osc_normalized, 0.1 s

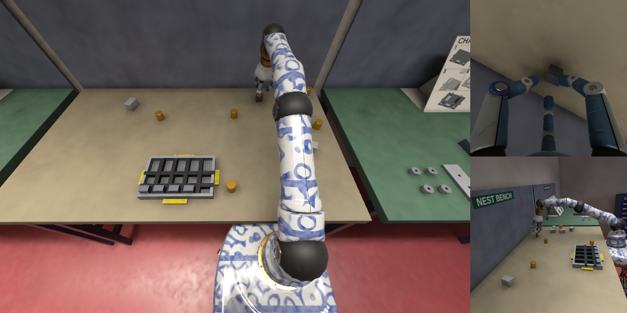R 744 25 926, 25 1 -97, -11 99 -2, 37, tips 0 -27 146, 23 13 147, -23 13 147. Base. Head 0 55. Camera 12 151 1416, 57 0 -82, 0 -100 0

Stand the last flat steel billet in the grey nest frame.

[-0.002, 0.001, -0.041, -0.010, 0.012, 0.032, 0.47, 0.000, 0.000, 0.000, 0.000, 0.000, 0.000, 0.000, 0.000, 0.000, 0.000, 0.000, 0.000, 0.000, 0.000]
